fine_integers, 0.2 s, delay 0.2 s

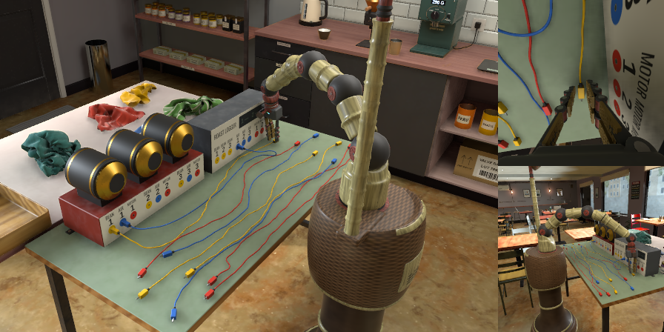R 702 -413 37, 0 -18 -98, 99 -10 2, 25. Base. Camera -507 1333 1135, 53 -68 -51, -78 -62 1
70170,-41342,3674,22298,20099,-1784,2452,0,0,0

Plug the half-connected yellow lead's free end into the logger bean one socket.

70183,-41265,2122,22427,19730,-1603,2452,-4,0,0
